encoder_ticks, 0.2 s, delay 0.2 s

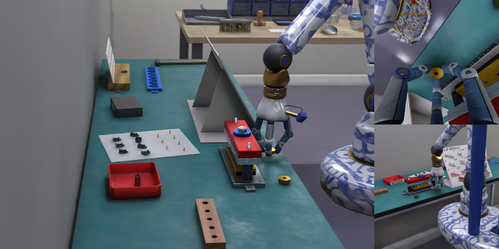R joints 64 10 64 133 -13 43 7, 372 -23 26, 1 0 -100, 100 3 1, 23, tips 0 -19 146, 16 10 146, -17 10 146. Torso joints 399. Base. Camera 948 1368 623, -23 -91 -34, -97 23 2
2777,2165,2772,3558,1895,2536,2132,23,0,-19,146,16,10,146,-17,10,146,399,0,0,2048

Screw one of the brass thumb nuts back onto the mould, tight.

2879,1994,2799,3483,2108,2682,1625,8,0,-9,142,5,2,140,-5,3,140,399,0,0,2048
